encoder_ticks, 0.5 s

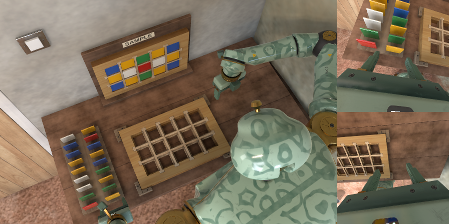R joints 90 51 -99 118 -126 96 38, 395 -216 225, 0 1 -100, 0 -100 -1, 72. L joints 70 87 -133 129 -15 -44 116, 289 362 87, 63 -11 -77, -17 -98 0, 72. Torso joints 438. Base. Camera -21 288 1384, 36 -21 -91, -55 -84 -2
3075,2632,920,3386,612,3144,2480,72,2842,3036,537,3513,1878,1545,3363,72,438,0,0,2048

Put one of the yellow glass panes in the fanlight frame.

3075,2632,920,3387,612,3145,2480,72,2835,3021,538,3501,1870,1538,3381,72,438,0,0,2048
